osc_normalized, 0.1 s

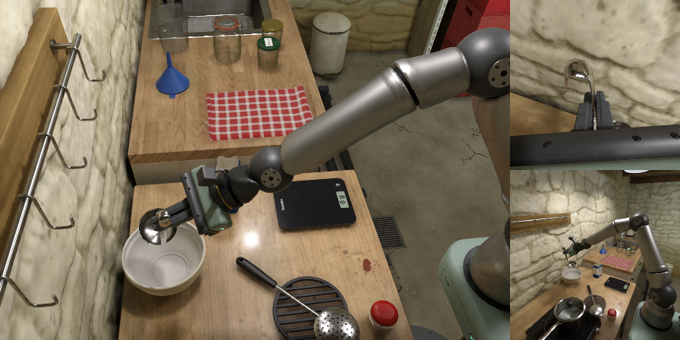R 741 -64 366, 88 6 -46, 25 -90 36, 3. Base. Camera 629 408 1002, -8 -67 -74, -99 11 1

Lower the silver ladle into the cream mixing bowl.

[-0.004, 0.011, -0.081, -0.038, -0.006, 0.019, 1.00, 0.000, 0.000, 0.000]
